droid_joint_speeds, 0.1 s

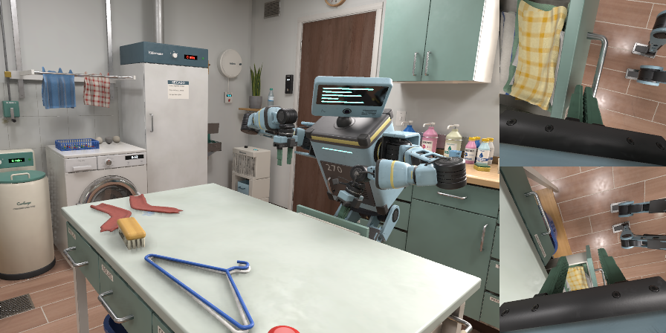R joints 137 34 -81 118 -71 100 -4, 404 -117 1002, 0 -1 -100, -100 0 0, 50. L joints 120 62 -103 142 67 -66 -8, 374 185 809, 20 -25 -95, -98 1 -21, 3. Torso joints 338. Base. Camera 1575 1003 1300, -64 -74 -20, -76 65 3

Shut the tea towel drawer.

[0.00, 0.00, 0.00, 0.00, 0.00, 0.00, 0.00, 0.54, -0.03, -0.04, 0.01, -0.01, -0.24, -0.02, 0.06, 0.94, 0.000, 0.000, 0.000, 0.00]
